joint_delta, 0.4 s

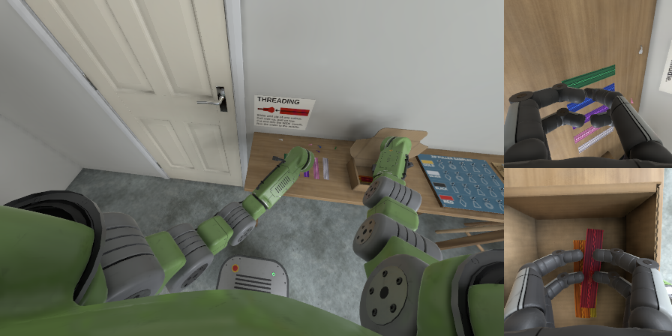R joints 29 47 10 27 136 89 -51, 592 -567 19, 0 -34 -94, -100 1 0, 12, tips 18 -14 131, 18 14 130, -18 14 130, -18 -14 130. L joints -38 18 24 60 133 94 2, 600 -111 55, 50 1 -86, 86 -14 50, 0, tips 0 0 147, 18 -11 108, -18 -11 109, -18 12 109. Torso joints 717. Base. Camera 104 7 751, 54 7 -84, 13 -99 0

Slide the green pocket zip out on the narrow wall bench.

R499492507505498506497501t500499500i500500500m500500500r500499500 L501496502503500501498500t500500500i500500500m500500500r500500500 B500500500
